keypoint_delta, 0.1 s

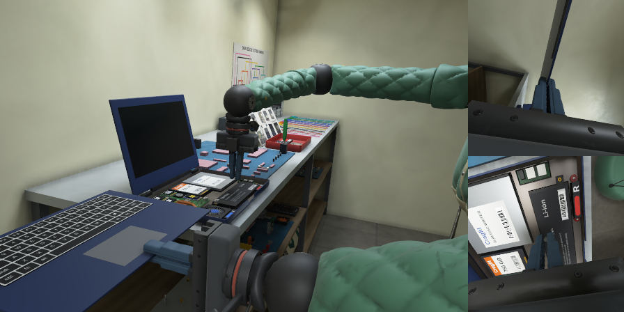R 20 287 970, 0 100 0, 93 0 -37, 6. L -99 254 456, -93 0 37, 0 -100 0, 3. Base. Camera 343, 1 23 97, 100 -6 0

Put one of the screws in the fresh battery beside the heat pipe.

R477502442506499497494499501 L500501500500502500500493500 B500500500
